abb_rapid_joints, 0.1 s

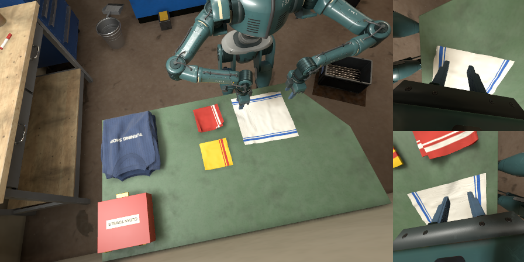R joints 77 47 -91 120 78 -85 -15, 371 -158 910, -1 1 -100, -100 1 1, 41. L joints 83 37 -98 118 80 -82 -8, 366 107 911, -1 0 -100, 100 -1 -1, 42. Torso joints 423. Base. Camera 875 -401 1843, -39 -1 -92, 17 98 -8
T_ROB_R: MoveAbsJ [77.5,46.7,-91.5,120.1,77.6,-85.0,-15.2], vmax, fine, tool0;
T_ROB_R: g_MoveTo 40.9;
T_ROB_L: MoveAbsJ [83.1,36.7,-97.8,117.8,80.0,-82.3,-8.4], vmax, fine, tool0;
T_ROB_L: g_MoveTo 41.5;
Set_torso [422.6];
Set_base [0.0,0.0,0.0];

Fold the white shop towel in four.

T_ROB_R: MoveAbsJ [78.4,43.4,-90.1,111.1,79.3,-85.3,-21.1], vmax, fine, tool0;
T_ROB_L: MoveAbsJ [83.7,34.9,-96.4,109.2,81.8,-82.6,-15.4], vmax, fine, tool0;
Set_base [0.0,-0.1,0.0];
